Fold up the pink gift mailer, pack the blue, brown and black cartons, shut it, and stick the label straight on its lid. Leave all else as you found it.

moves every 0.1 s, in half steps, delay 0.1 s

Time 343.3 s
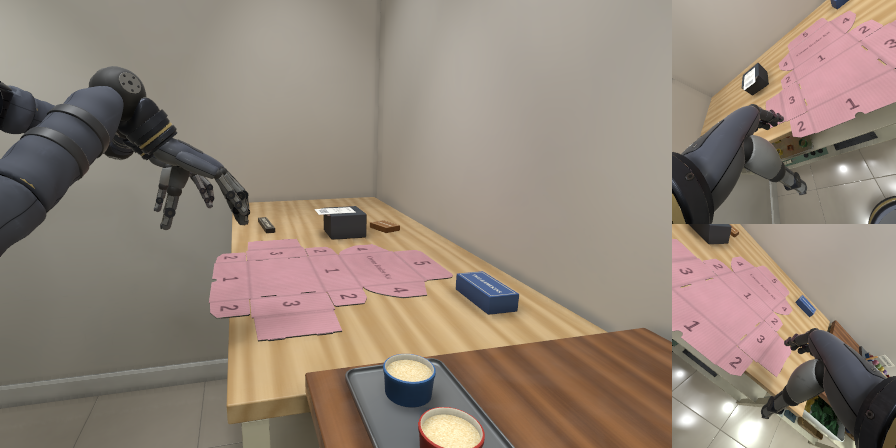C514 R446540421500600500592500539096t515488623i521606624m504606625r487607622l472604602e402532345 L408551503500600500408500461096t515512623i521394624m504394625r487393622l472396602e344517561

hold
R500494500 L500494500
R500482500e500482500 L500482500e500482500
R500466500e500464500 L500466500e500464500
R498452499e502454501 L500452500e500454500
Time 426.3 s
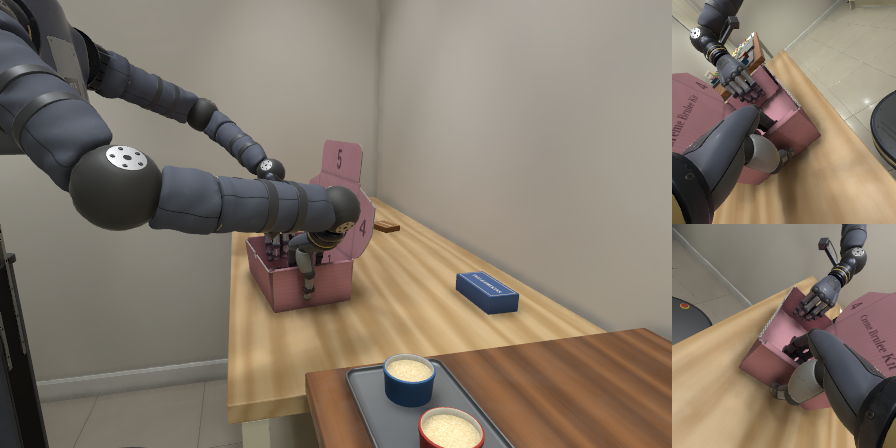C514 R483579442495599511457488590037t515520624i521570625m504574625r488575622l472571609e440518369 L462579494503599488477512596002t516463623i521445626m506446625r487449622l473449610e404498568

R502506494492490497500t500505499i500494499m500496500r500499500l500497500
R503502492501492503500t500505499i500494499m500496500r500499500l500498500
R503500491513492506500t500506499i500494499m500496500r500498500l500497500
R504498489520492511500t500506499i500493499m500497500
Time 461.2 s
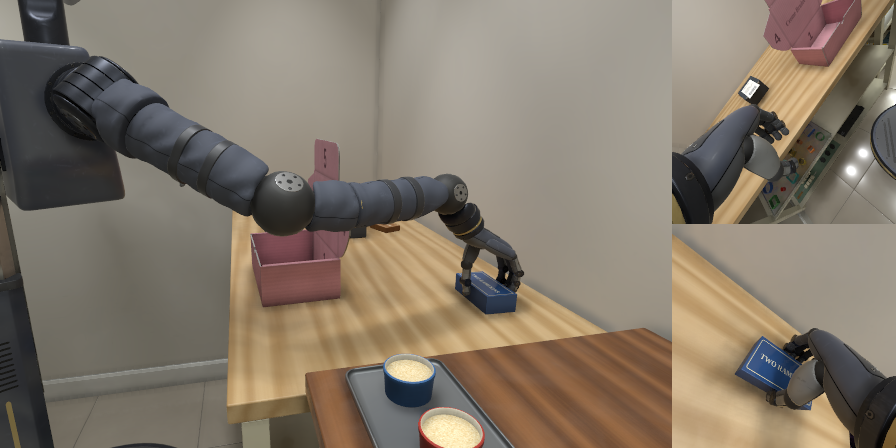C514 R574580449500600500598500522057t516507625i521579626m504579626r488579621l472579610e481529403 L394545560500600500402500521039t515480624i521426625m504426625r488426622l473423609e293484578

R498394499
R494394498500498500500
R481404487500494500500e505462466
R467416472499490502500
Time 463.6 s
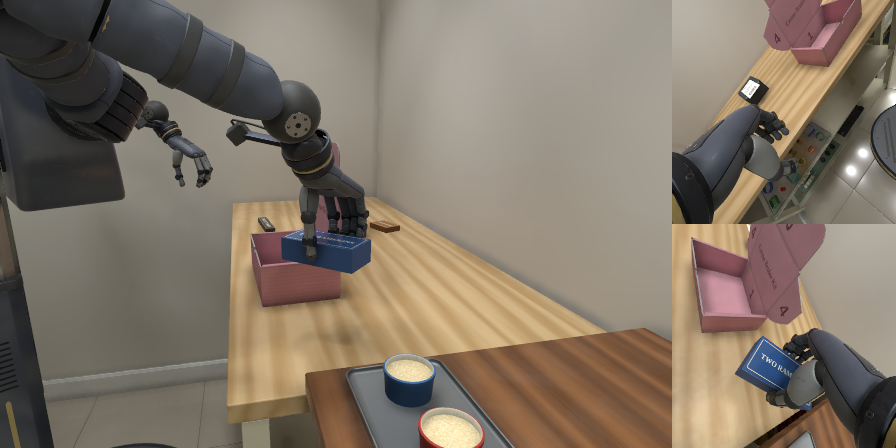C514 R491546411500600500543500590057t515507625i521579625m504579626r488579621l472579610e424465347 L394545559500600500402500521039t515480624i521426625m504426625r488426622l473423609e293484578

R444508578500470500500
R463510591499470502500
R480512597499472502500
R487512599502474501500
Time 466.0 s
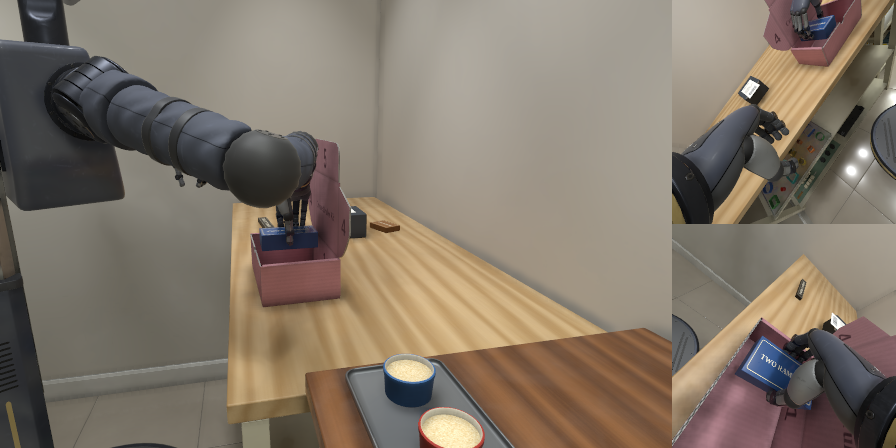C514 R472569484500600500473500596057t515507625i521579625m504579625r488579621l472580609e477517382 L394545559500600500402500521039t515480624i521426625m504426625r488426622l473423609e293484578

R498562499
R498538499500500500500
R500516500
R500502500
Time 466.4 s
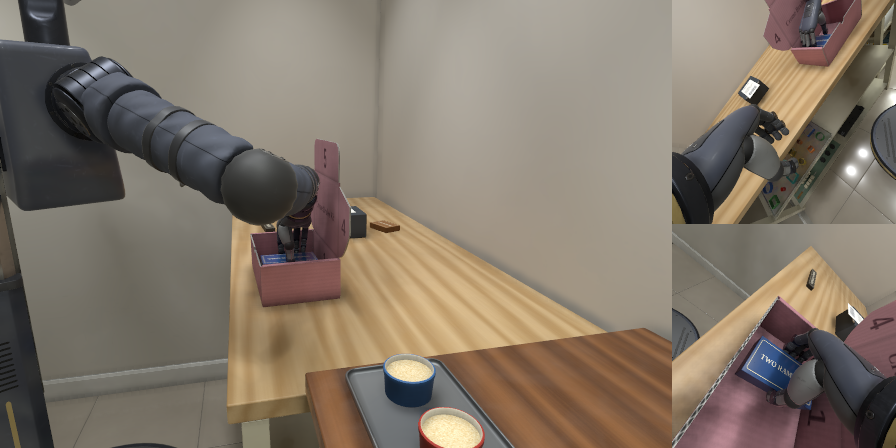C514 R472581484500600500472500596057t515507625i521579625m504579625r488579621l472580609e476521383 L394545560500600500402500521039t515480624i521426625m504426625r488426622l473423609e293484578

hold
hold
Rt500507500i500497500m500498500r500499500 L545500505500494500500t500508500i500492500m500492500r500492500l500493500e547488522
R501496498t500501500i500499500m500499500r500499500 L592500510500488500500t500517500i500484500m500483500r500485500l500488500e600470541
R504474501t500499500i500501500m500501500r500501500l500502500 L615500510500486500500t500516500i500484500m500484500r500484500l500487499e622460539
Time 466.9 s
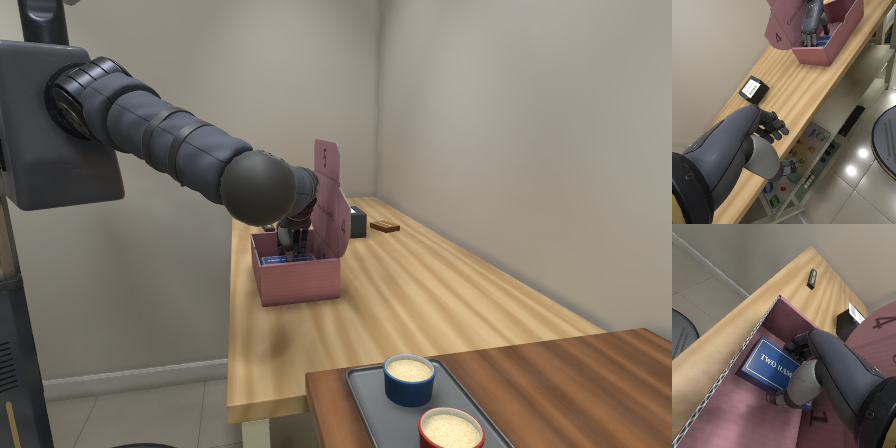C514 R471580484500600500473500596057t515507625i521579625m504579625r488579621l472580609e476521383 L400545560500600500402500518047t515484624i521421625m504422625r488421622l472419610e304481582

R504448501t500498500i500503500m500503500r500503500l500503500 L615498510500486500500e622462527
R498426499t500497500i500504500m500504500r500505500l500504500 L611498510501484498500l500495498e617470517
R496414499t500494500i500509500m500509500r500510500l500509500 L608496511501484498500
R496408499500502500500t500497500i500509500m500508500r500509500l500509499 L608498511501484498500t500501500
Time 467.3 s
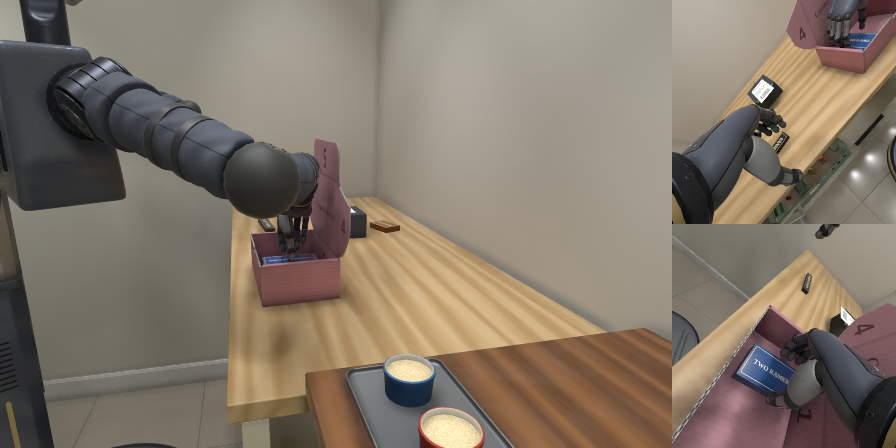C514 R472569484500600500473500596064t515504625i521583625m504583625r488583621l472583610e477516382 L424545562499600499400499507074t515498624i521408625m504409625r488408622l473409608e329475586

R494406498500506500500t500501500m500506500r500507500 L612498513501486498500
R486412491499516502500l500503499 L612500513503486499500e608494486
R479422488499524502500t500502500r500501500 L611498510503484499500e606494479
R482452490500518500500 L610498512501484498500e604504474
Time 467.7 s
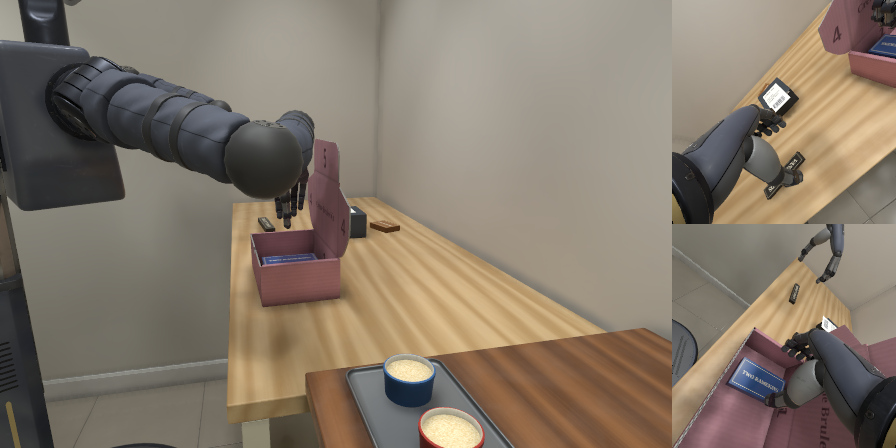C514 R470550483500600500481500598073t515503625i521591625m504590625r488591622l472591609e478509380 L448545565499600500400499497075t515498624i521408625m504409625r488408622l473409609e352473584

L610498512501484498500e600508468
L611498515501484498500
L612498513503484499500
L612500513503484499500
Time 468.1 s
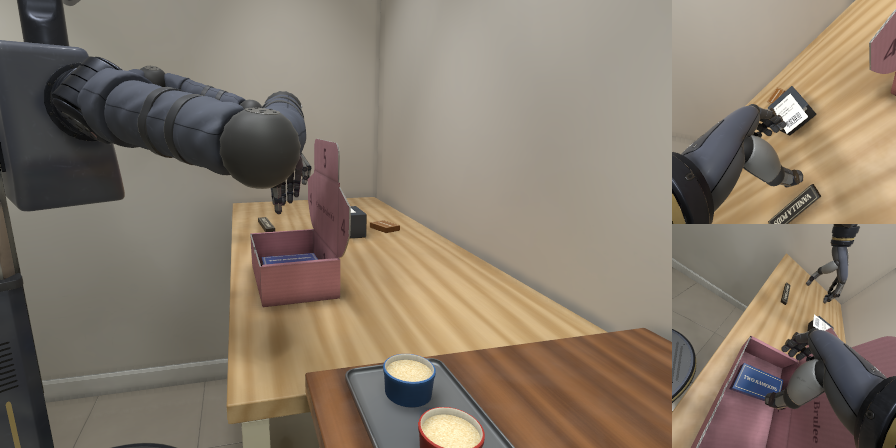C514 R468546482500600500486500599072t515503625i521591625m504590625r488591622l472590609e478508380 L471545567499600499401499485075t515498624i521408625m504409625r488408622l473409609e373477576

L602498511501486498500
L563498509501492498500
L523498506
hold
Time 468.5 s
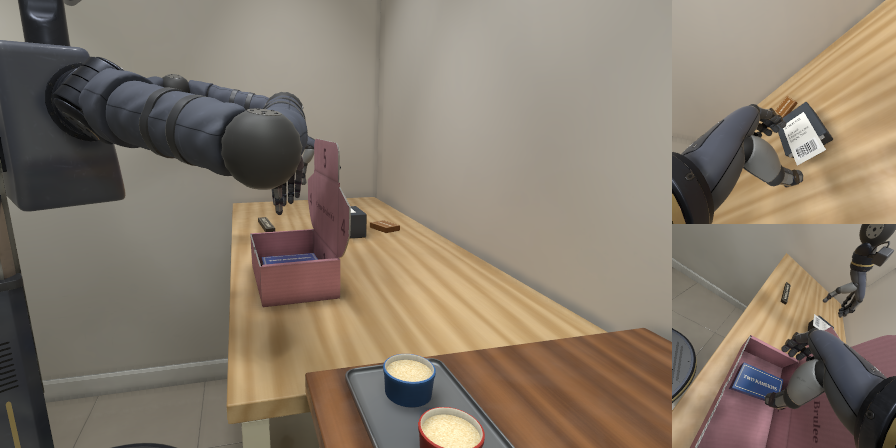C514 R469546482500600500486500599072t515503625i521591625m504590625r488591622l472590609e478508380 L489545568500600499403499478075t515498624i521408625m504409625r488408622l473409609e386482568

R497498501
hold
hold
L499500502
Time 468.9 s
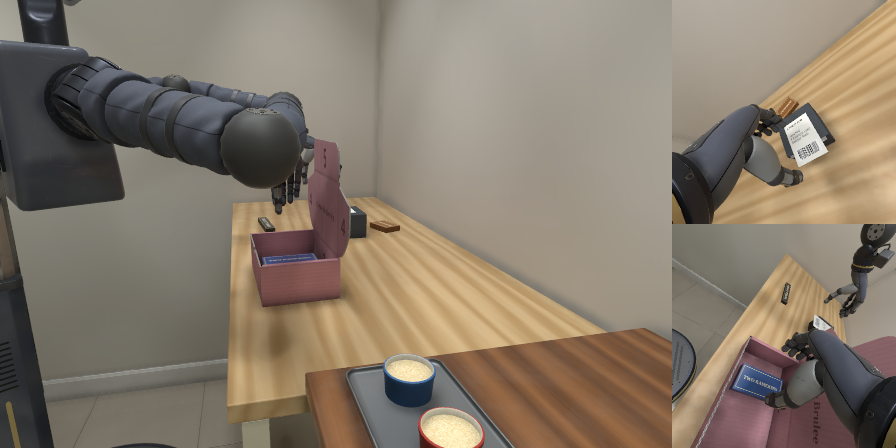C514 R468546482500600500486500599072t515503625i521591625m504590625r488591622l472590609e478508380 L488545569500600500403500478075t515498624i521408625m504409625r488408622l473409609e386482568

L497500503
L497498503500498500500 B500500498
R499500497 L497498501 B500500497
R501500496500502500500 L497500501e498492499 B500500496
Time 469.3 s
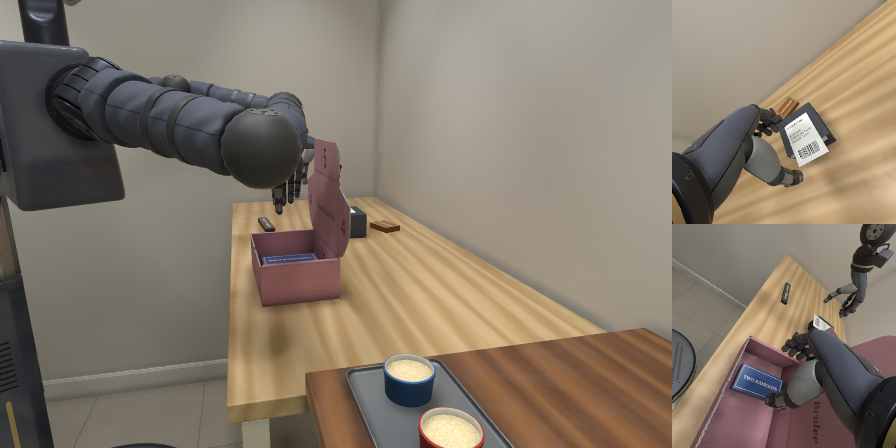C514 R468546482500600500486500599072t515503625i521591625m504590625r488591622l472590609e478508379 L488545569500600500403500477075t515498624i521408625m504409625r488408622l473409609e386482568

R502500494 L497500503 B500500495
L494500504 B500500494
R499500497 L491500508500498500500 B500500493
R499500497 L490500511 B500500493
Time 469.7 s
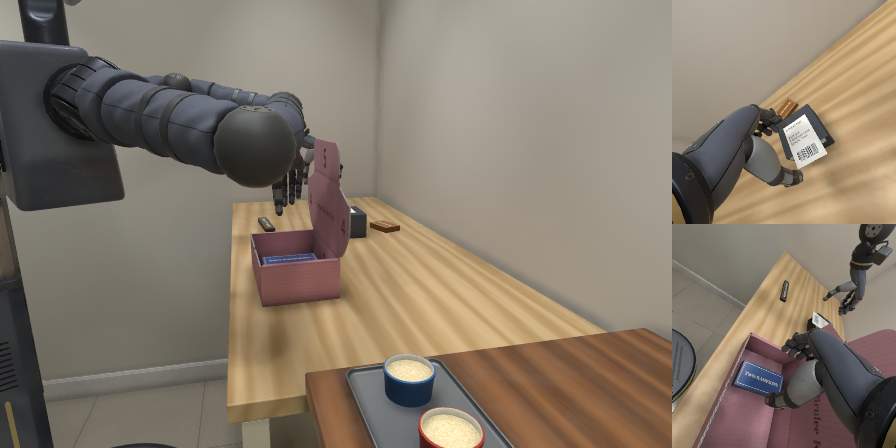C514 R469546479500600500488500599072t515503625i521591625m504590625r488591622l472590609e476507376 L489545568500600500402500478075t515498624i521408625m504409625r488408622l473409609e387481569

R501498496500502500500 L489500513500498500500 B500500492
L489500513500496500500 B500500491
R501500496 L487498513 B500500490
L487498514500496500500 B500500489
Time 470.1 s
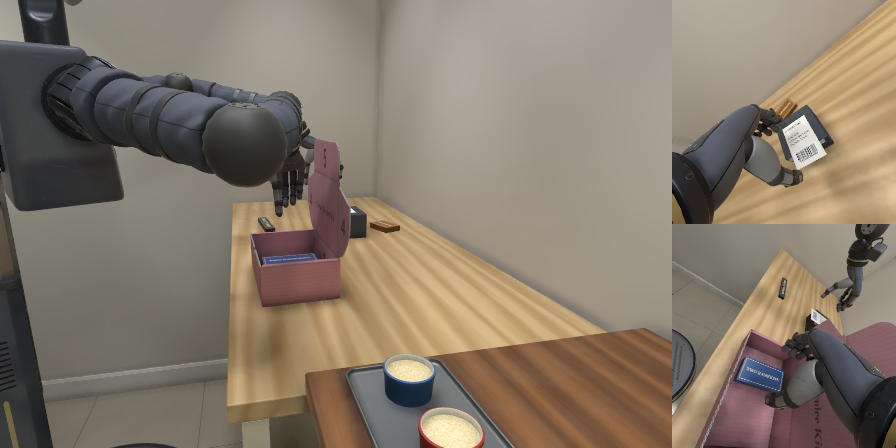C514 R470545476500600500492500600072t515503625i521591625m504590625r488591622l472590609e473507372 L490545567500600500402500478075t515498624i521408625m504409625r488408622l473409609e387480570

R499500496 L483500518500496500500 B500500488
L483500519500496500500 B500500488
R499500497 L480500521500496500500 B500500487
R501500498500502500500 L480500523500494500500 B500500486
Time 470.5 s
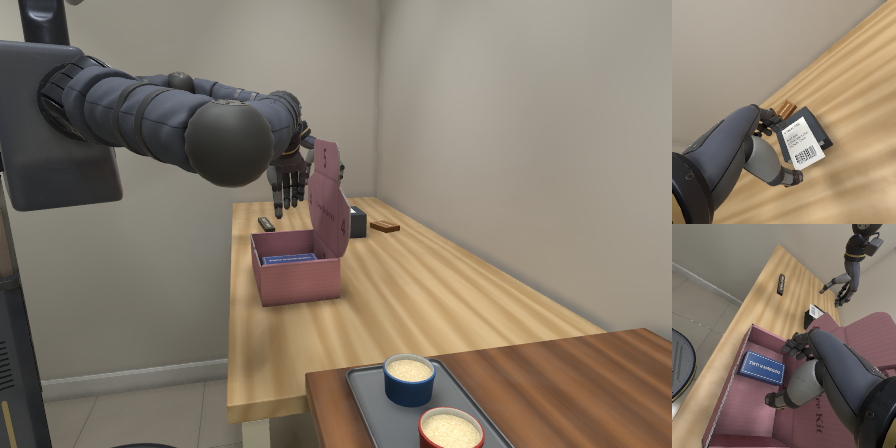C514 R471546471500600500495500600072t515503625i521591625m504590625r488591622l472590609e470506368 L490545567500600500402500479075t515498624i521408625m504409625r488408622l473409609e388480571

R501500496 L479500525e483490511 B500500485
L479500525500496500500 B500500485
R499500497 L476498526500494500500 B500500484
R499500497 L474498527500494500500 B500500483
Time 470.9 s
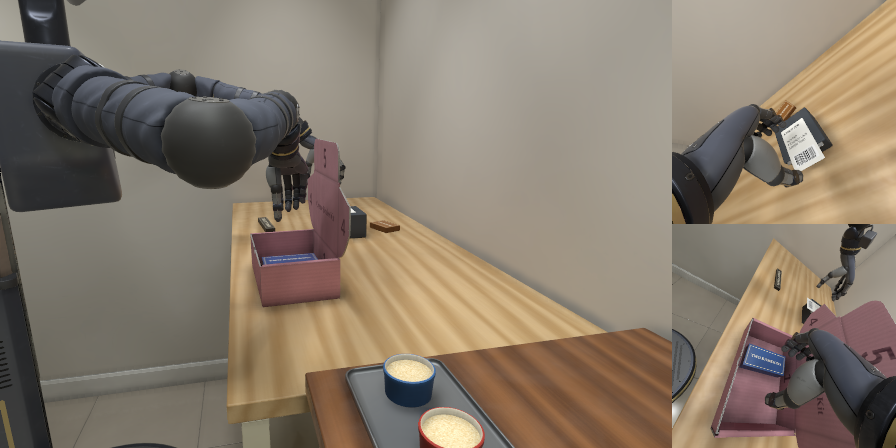C514 R472546465500600500501500600072t515503625i521591625m504590625r488591622l472590609e466505362 L491545566500600500402500480075t515498624i521408625m504409625r488408622l473409609e389478573

R499500497 L473500531500494500500 B500500482
R499498497500502500500 L473502531500492500500 B500500482
R501498496 L473500531499492502500 B500500481
R501500496 L472498533499492502500 B500500480
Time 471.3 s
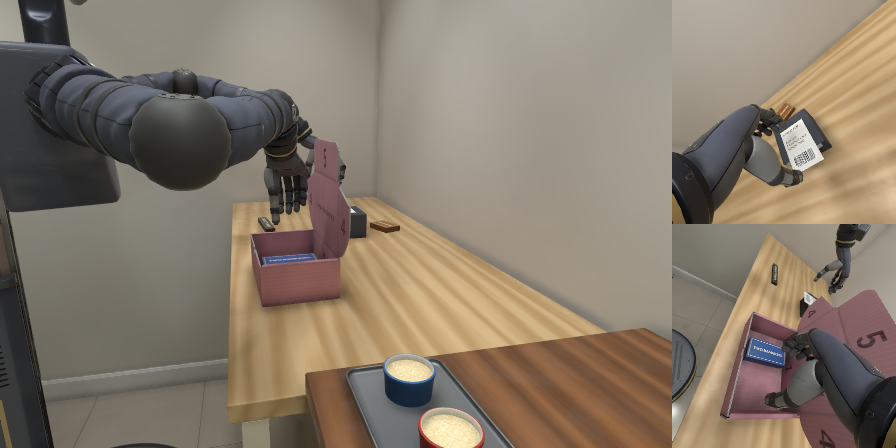C514 R472545459500600500507500600072t515503625i521591625m504590625r488591622l472590609e460505356 L491545565500600500402500480075t515498624i521408625m504409625r488408622l473409609e391477575

L470498532500494500500e473488516 B500500480
R499500497 L469500536502492501500 B500500479
L468500538500492500500 B500500479
L466500537500492500500 B500500478
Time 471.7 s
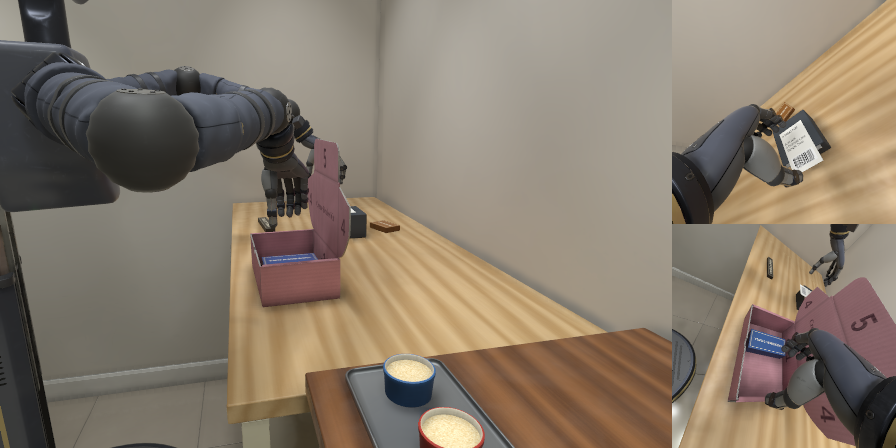C514 R472546451500600500513500599072t515503625i521591625m504590625r488591622l472590609e453504349 L492545565500600500402500480075t515498624i521408625m504409625r488408622l473409609e392475577

L466500539500492500500 B500500478
R499500497 L465500541500492500500 B500500477
L465500541500492500500 B500500477
R499500497500502500500 L463500540500490500500e464492519 B500500476
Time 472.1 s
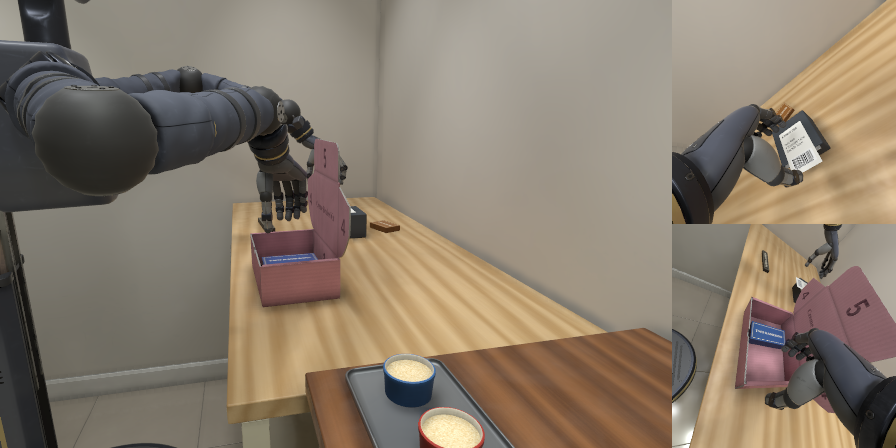C514 R472546443500600500520500598072t515503625i521591625m504590625r488591622l472590609e446504342 L492545564500600500402500481075t515498624i521408625m504409625r488408622l473409609e393475580

L462500542500490500500e464488517 B500500476
R501500498 L462498542500490500500 B500500476
L462500544499490502500 B500500476
L461500546499490502500 B500500475
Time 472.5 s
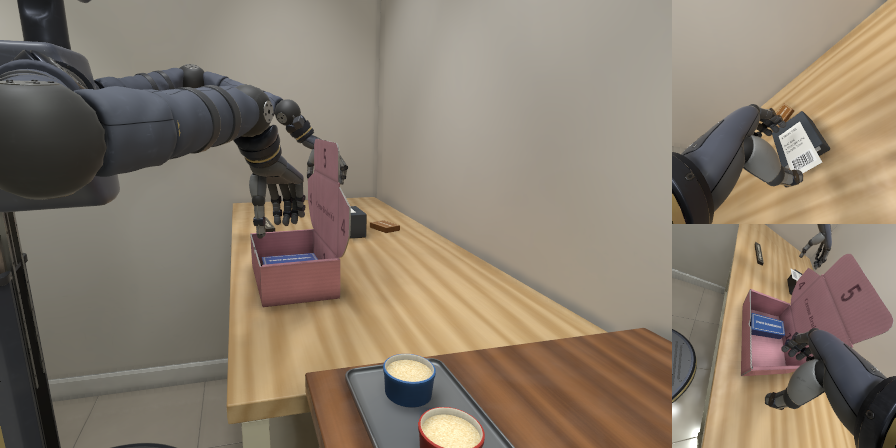C514 R471546435500600500527500596072t515503625i521591625m504590625r488591622l472590609e437503336 L493545564500600500402500481075t515498624i521408625m504409625r488408622l473409609e394474582

L461500546500492500500 B500500475
R499500497 L461500546500490500500 B500500475
L459500545502490501500 B500500475
L459500545502490501500e457498519 B500500474
